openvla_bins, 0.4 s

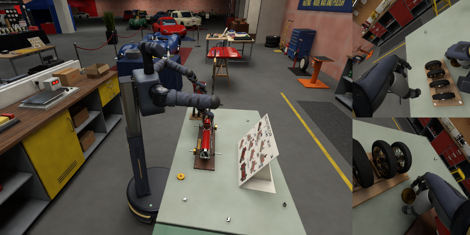R 274 40 1695, 3 87 49, 94 -19 29, 40, tips 15 9 124, 15 84 126, 6 44 74, -10 40 66, -22 40 59. L 219 -199 1740, 3 87 49, -100 6 -5, 42, tips 15 -7 124, 15 -86 126, 6 -43 74, -10 -40 66, -21 -39 59. Base. Camera 892, -3 -87 -49

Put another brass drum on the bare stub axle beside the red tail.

128 128 128 128 128 128 97 128 132 128 128 125 128 128 128 128 128 128 128 128 128 128 128 128 128 128 128 128 112 128 128 128 128 128 128 128 128 128 128 128 128 128 128 128 128 128 128
